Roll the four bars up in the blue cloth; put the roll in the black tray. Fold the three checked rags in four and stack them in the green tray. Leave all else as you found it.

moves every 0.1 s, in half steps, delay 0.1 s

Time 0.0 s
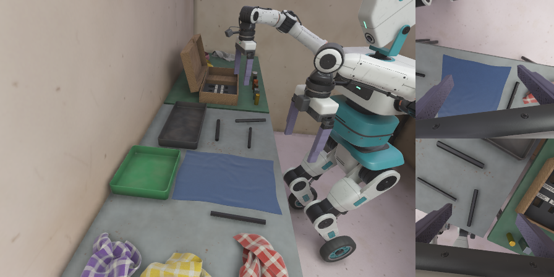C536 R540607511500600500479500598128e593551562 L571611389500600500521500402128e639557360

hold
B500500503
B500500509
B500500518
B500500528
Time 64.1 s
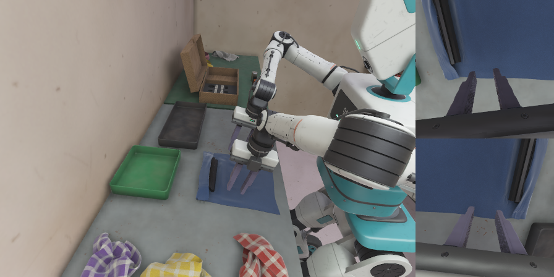C536 R530648427477597502403477511042e572562493 L524648377477597502597523489035e551551307

R467506510498500484500 L462506500498500484500
R463508510496500481504 L458508499498500482504
R462508512498500482500 L456510499498500480500
R462510512498500482504e479516475 L456510501498500482504
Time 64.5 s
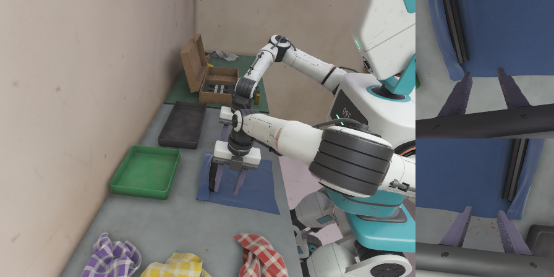C536 R523649430490600501401490511051e569566492 L516649376490600501599510489051e548556309

R465510510498500482500e479514473 L462510502498500484500
R469510509498500486505 L468510500498500486505
R479510506499500490500 L474510499499500490500
R485512504501500494500 L482510500501500494500
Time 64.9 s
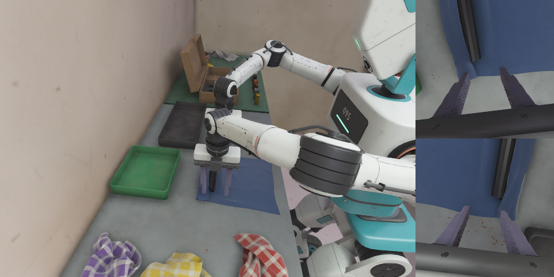C536 R516651432502600499401502511060e565569486 L509651376502600500599498489060e544563314

R492512501 L492512499
R496514502 L498514500
R500516500 L500518500
R500518500 L500518500
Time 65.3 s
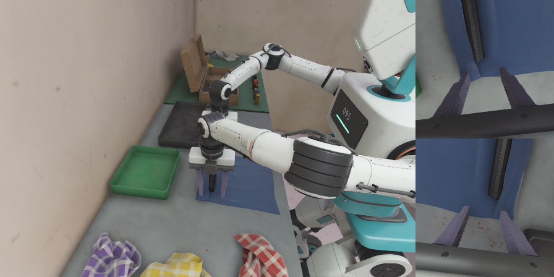C536 R514654432505600500401505511060e563572484 L506654376505600500599495489060e542566316

R500518500 L500518500
R500518500 L500516500
R500514500 L500514500
R500508500 L500510500
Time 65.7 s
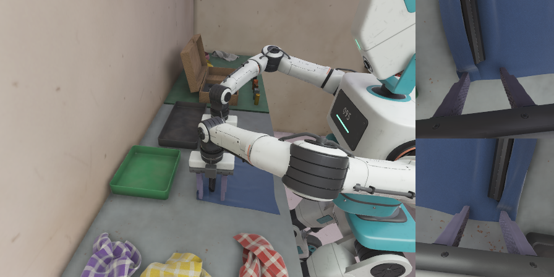C536 R514658432505600500401505511060e563574484 L506658376505600500599495489060e542567316

R500504500 L500504500498500500500
hold
hold
hold
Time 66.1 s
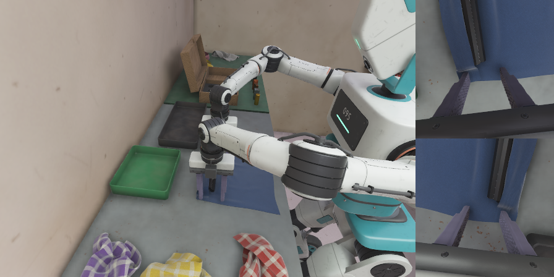C536 R514659432504600499401505511060e562574484 L506658377505600499599495489060e542568317

R504502500 L502504498
R506502501 L506504499
R510502501 L510502497
R514502500 L515502496500500498500
R516502500 L517502496
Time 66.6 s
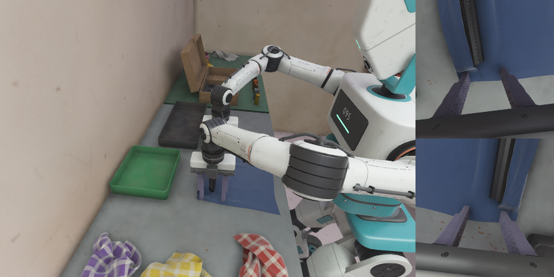C536 R515659432504600499401504511060e563574485 L507658377504600499599496489061e542567316

R516502500 L516502498
R512502499 L512502497
R508502499 L508502499
hold
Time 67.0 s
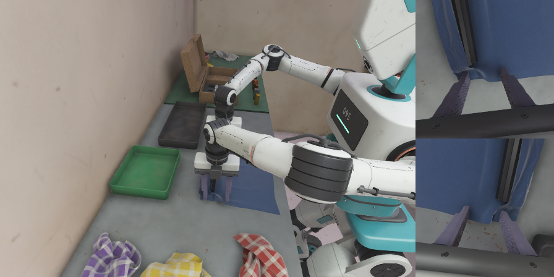C536 R518659432504600499401504511061e564574487 L510659376505600500599495489060e542567315

hold
hold
R498502502 L496502500
R492502501 L492502501
R486502502e495498489 L486502500
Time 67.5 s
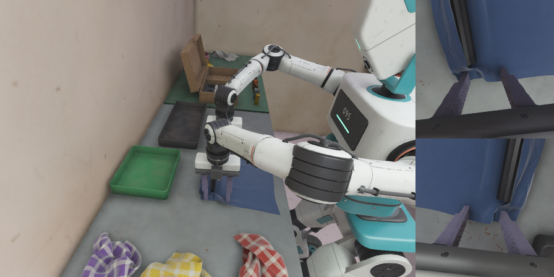C536 R518659432504600499401504511060e564574487 L510659376505600500599495489060e542567315

R482502502 L482502502e499500512
R484502502 L484502502
R486502502 L488502503
L494502501
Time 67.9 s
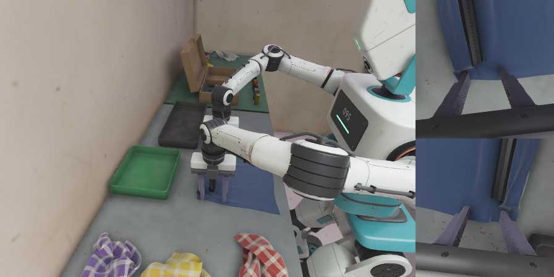C536 R515659432505600500401505511060e563574485 L507659376505600500599495489060e542567317

hold
hold
R500490500 L500490500
R500476498 L500476500
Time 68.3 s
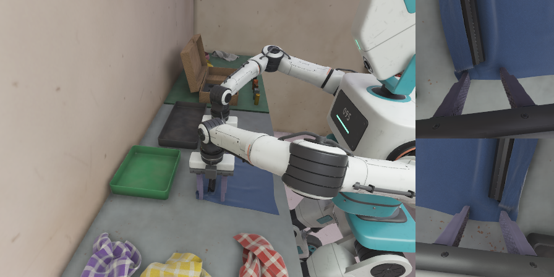C536 R514659432505600500401505511060e563574484 L507659376505600499599495489060e542567317

R502468498 L502468500
R504472498500500500496 L506472499500500500496
R510484497 L512484497
R517494496500500500493 L518494498500500500493
